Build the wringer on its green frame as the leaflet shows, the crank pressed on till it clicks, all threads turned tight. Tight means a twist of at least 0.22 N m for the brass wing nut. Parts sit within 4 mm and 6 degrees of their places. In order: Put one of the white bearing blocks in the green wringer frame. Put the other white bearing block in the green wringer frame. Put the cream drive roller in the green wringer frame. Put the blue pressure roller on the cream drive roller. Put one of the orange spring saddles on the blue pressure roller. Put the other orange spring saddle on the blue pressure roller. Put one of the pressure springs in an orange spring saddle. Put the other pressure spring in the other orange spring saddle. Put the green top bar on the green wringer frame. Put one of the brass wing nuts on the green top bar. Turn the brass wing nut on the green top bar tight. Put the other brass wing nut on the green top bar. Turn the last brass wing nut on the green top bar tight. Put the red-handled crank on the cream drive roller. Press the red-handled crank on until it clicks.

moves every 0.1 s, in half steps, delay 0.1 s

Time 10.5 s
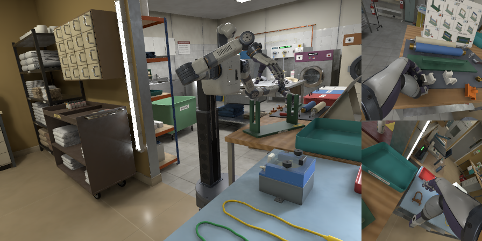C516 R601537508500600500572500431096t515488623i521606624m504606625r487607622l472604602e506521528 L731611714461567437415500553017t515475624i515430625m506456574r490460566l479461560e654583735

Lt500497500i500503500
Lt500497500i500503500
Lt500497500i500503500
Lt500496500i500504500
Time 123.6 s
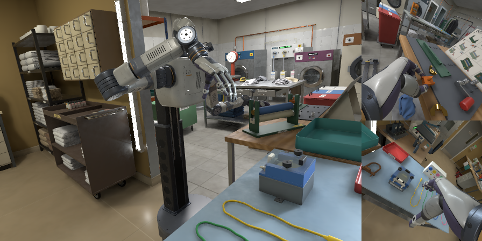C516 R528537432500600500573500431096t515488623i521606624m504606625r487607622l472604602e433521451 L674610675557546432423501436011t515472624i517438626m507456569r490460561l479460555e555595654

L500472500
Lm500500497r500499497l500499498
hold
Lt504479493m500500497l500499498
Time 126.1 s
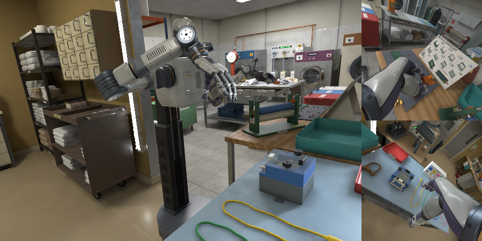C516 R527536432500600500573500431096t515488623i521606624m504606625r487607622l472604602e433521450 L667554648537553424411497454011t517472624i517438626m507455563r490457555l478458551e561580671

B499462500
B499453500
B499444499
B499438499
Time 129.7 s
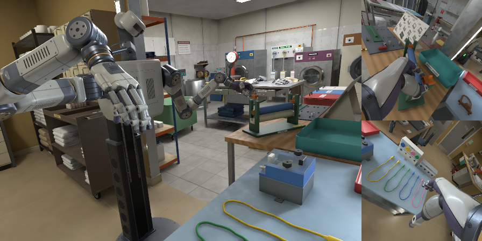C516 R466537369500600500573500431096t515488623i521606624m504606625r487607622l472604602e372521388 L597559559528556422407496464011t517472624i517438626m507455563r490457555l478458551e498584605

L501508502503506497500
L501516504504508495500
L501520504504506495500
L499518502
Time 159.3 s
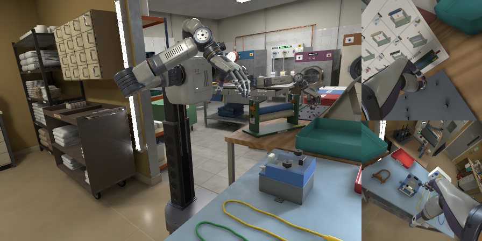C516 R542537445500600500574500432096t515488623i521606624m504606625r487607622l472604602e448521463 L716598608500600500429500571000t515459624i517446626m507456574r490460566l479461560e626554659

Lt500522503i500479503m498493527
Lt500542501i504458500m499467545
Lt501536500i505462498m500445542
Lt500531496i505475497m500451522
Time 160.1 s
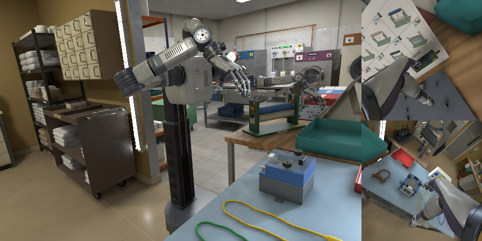C516 R542537445500600500574500432096t515488623i521606624m504606625r487607622l472604602e448521463 L716598608500600500429500571096t515511623i523395624m506395625r490460566l479461560e626554659

L510498509500486500500t500491501i500512501m500509500
L522496518500470500500t500487501i500516501m500512500
L527494522500462500500t500485501i500514501m500512500
L527494522500462500500t500488500i500512500m500512500
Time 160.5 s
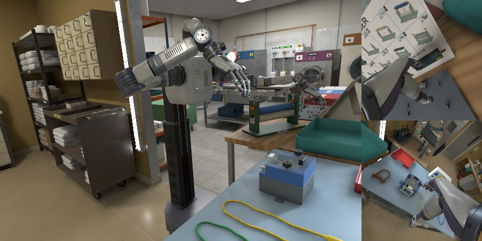C516 R542537445500600500574500432096t515488623i521606624m504606625r487607622l472604602e448521463 L719598611500600500421500561081t515502624i523408625m506404625r490460566l479461560e626554659

L527494522500462500500t500487500i500512500m500512500
L527496522500462500500t500487500i500511500m500512500
L528496520500464500500t500488500i500511500m500512500
L526496520502466501500t500491500i500505500m500511500
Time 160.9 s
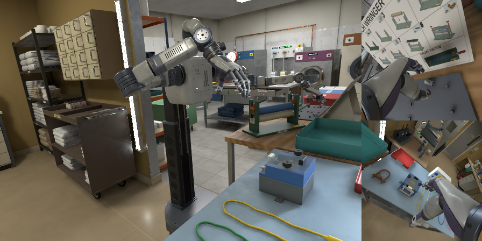C516 R542537445500600500574500432096t515488623i521606624m504606625r487607622l472604602e448521463 L724597615500600499408500538051t515486624i523422625m506418625r490460566l479461560e627553658

L515496512502478499500t500498500i500504500m500505500
L505500505501490498500t500498500m500503500
Li500502500
L500500500500500500500t500492499i500505499m500504499r500500498l500500498
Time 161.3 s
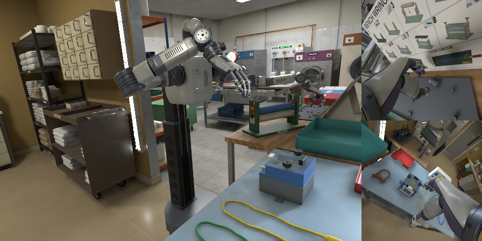C516 R542537445500600500574500432096t515488623i521606624m504606625r487607622l472604602e448521463 L727596617500600500403500525039t515481624i523427625m506426625r490460566l479461560e628553656

L500500500t500497500i500502500m500501500r501500500l500500499
Lt499500500i500499500r500500501l501500500
Lt500503500r500500501l500500501
Lt500502500l500500501
Lt500504501i500494501m500504498
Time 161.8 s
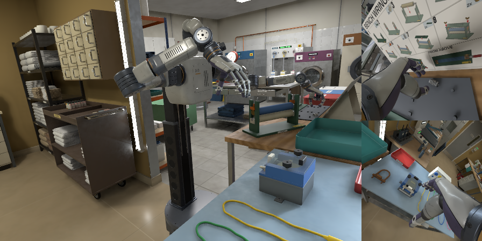C516 R542537445500600500574500432096t515488623i521606624m504606625r487607622l472604602e448521463 L727596617500600500403500526035t515478624i523428625m506428625r490460566l479461559e628553656

Lt500514502i498487502m499517487
Lt500524501i496475501m499526469
Lt500527498i493474497m500523460
Lt500520497m501511468
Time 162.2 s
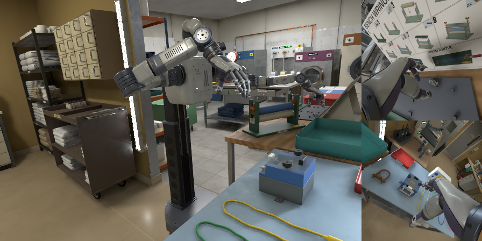C516 R542537445500600500574500432096t515488623i521606624m504606625r487607622l472604602e448521463 L727596617500600500403500526053t515497626i521407627m505451602r490460566l478461560e628553656

Li496492497m501503483
Lm501501493
Lm500499495
L500500500502502501500t500496501i499506501
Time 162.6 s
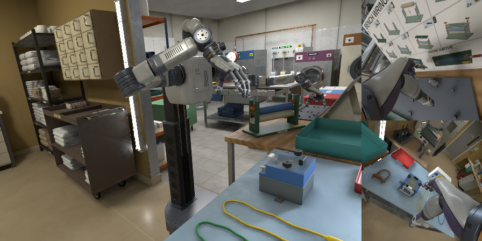C516 R542537445500600500574500432096t515488623i521606624m504606625r487607622l472604602e448521463 L727596617500600500403500526069t515512623i515397625m506457577r490460566l478461560e628553656

L497502497511510497500t500489501i500512501m500499498
L493502494521520493500t500485501i500511500
L492504492525526490500t500488500i500506499
L492504492525528490500t500489500i500508499
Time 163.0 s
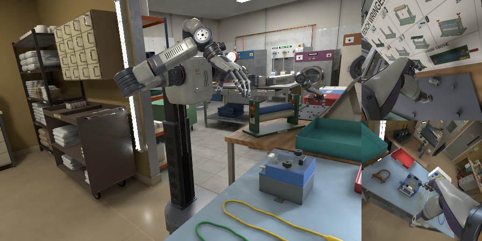C516 R542537445500600500574500432096t515488623i521606624m504606625r487607622l472604602e448521463 L726596617503600509406500534051t515499625i515410626m506456574r490460566l478461560e628552657

L491504493524526488500t500488500i500511500
L491504493524526488500t500488500i500511500
L489506493525528486500t500489500i500512500
L489504493523528485500t500491500i500510500
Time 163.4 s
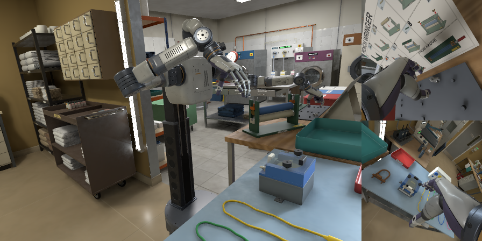C516 R542537445500600500574500432096t515488623i521606624m504606625r487607622l472604602e448521463 L725597616514596525414500551031t515485625i515421626m506456574r490460566l478461560e627552658

L487506494521526483500t500493500i500505500
L489504495519526483500t500498500i500504500
L489506495519526483500t500501500i500502500
L491506495520526481500t500496499i500507499m500500499r500500499l501500499
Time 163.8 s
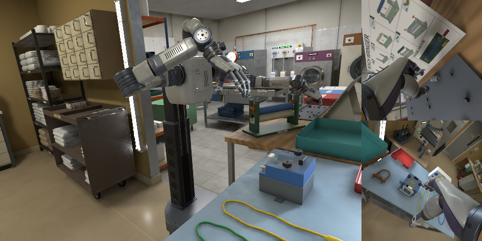C516 R542537445500600500574500432096t515488623i521606624m504606625r487607622l472604602e448521463 L723598615531588535425500567020t515478625i515429626m506456574r490460566l478461560e625552663

L491506495520526481500t500499500i500501500m500500501r500499500l501500500
L490506497518526480500t500498500m500500501r500500501
L490506497516526480500m500500501r500500501
L488508497517528478500
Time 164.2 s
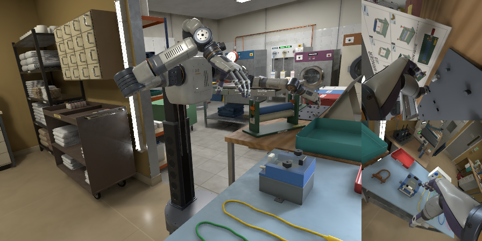C516 R542537445500600500574500432096t515488623i521606624m504606625r487607622l472604602e448521463 L722598614550578539439500579018t515477624i515431626m506456575r490460566l479461560e623551668

L488506497515528477500
L488508497513526477500
L490506499511526474500
L490508499511526476500
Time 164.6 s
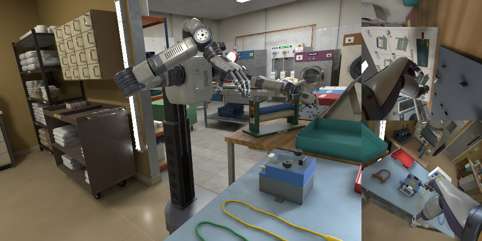C516 R542537445500600500574500432096t515488623i521606624m504606625r487607622l472604602e448521463 L721599614569564535455500589018t515476624i515431626m506456575r490460566l479461560e620549673

L494504498506516485500
L498502499
hold
hold
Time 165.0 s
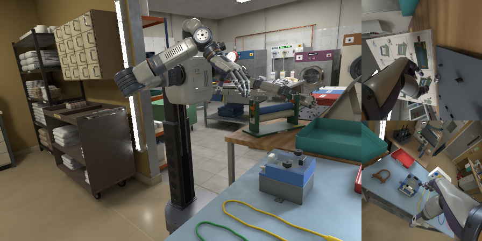C516 R542537445500600500574500432096t515488623i521606624m504606625r487607622l472604602e448521463 L720600613577556530464500593018t515476624i515431626m506456575r490460566l479461560e618549676

hold
L506522502500502500500
L512544503
L513552504
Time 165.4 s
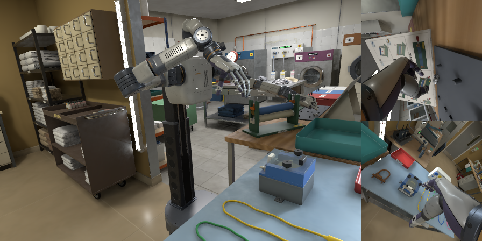C516 R542537445500600500574500432096t515488623i521606624m504606625r487607622l472604602e448521463 L720602613577556530464500593018t515476624i515431626m506456575r490460566l479461560e618550675

L512544503
L508534502
L505526504
L504514501
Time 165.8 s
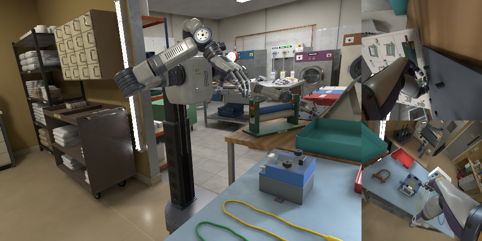C516 R543537445500600500574500432096t515488623i521606624m504606625r487607622l472604602e448521463 L723611614577556529464500593018t515476624i515431626m506456575r490460566l479461560e617556672

hold
hold
hold
L500500500t500495500i500505500
hold
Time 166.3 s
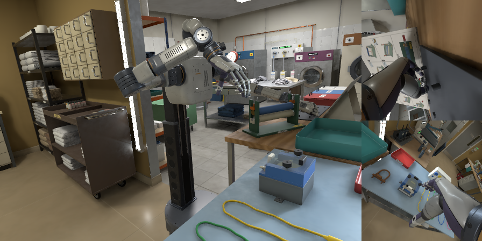C516 R542537445500600500574500432096t515488623i521606624m504606625r487607622l472604602e448521463 L723612614577556530464500593018t515476624i515431626m506456575r490460566l479461560e617557671

Lt500495500i500506500
Lt500495500i500506500
Lt500496500i500506500
Lt500496500i501506500
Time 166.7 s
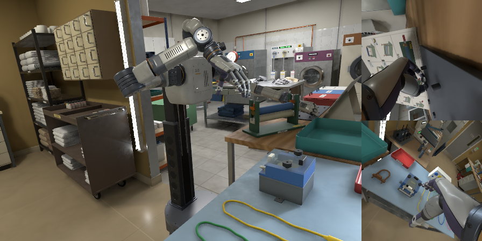C516 R542537445500600500574500432096t515488623i521606624m504606625r487607622l472604602e448521463 L723612614577556530464500593008t515470625i515438626m506456575r490460566l479461560e617557671

Lt500498499i500504499m500500499r500500499
Lt500493498i501507497m500500497r500500497l500500498
Lt501492497i501507497l500500497
Lt501490498i501508498m500500497r500500497
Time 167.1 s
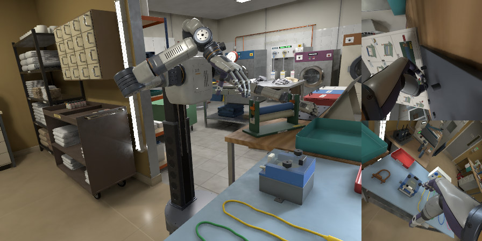C516 R542537445500600500574500432096t515488623i521606624m504606625r487607622l472604602e448521463 L723612614577556530464500593006t515470624i516440625m506456573r490460565l479461559e617557671

Lt501491498m500500497r500500497l501500497
Lm500500497r500500497
Lm500500497r500500497l501499498
Lm500500497r500500497l500499498
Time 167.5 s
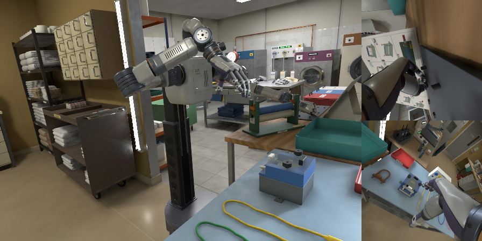C516 R542537445500600500574500432096t515488623i521606624m504606625r487607622l472604602e448521463 L723612614577556530464500593006t515469624i515440626m506456569r490460561l479461555e617557671

L500494500
L500486500m500500497r500499498l500499498
L500474500
L500466500
L500460500r499499499
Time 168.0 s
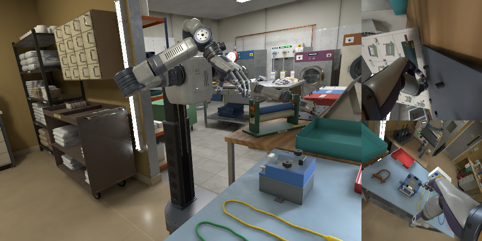C516 R543537445500600500574500432096t515488623i521606624m504606625r487607622l472604602e448521463 L723610614577556530464500593006t515469624i515440626m507456566r490459558l479459553e618556672

L500460500
L500472500
hold
hold
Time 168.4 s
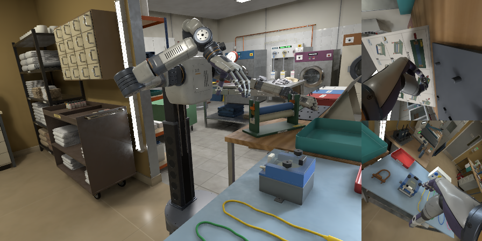C516 R542537445500600500574500432096t515488623i521606624m504606625r487607622l472604602e448521463 L723602614577556530464500593006t515469624i515440626m507456565r490459558l479459552e618550674

hold
L478476490497512510500
L455452481495524517500
L445438481494528521500
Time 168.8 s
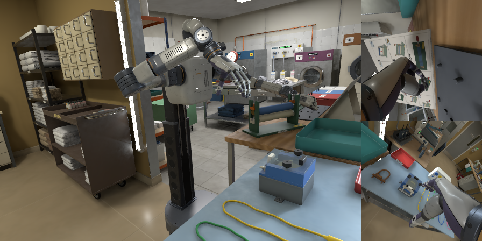C516 R543537445500600500574500432096t515488623i521606624m504606625r487607622l472604602e448521463 L721599612577559525469500595006t515469624i515440626m507456565r490459558l479459552e619548675

L445446481494528521500
L451448480496526522500
L453450481498526522500
L452450478498528522500
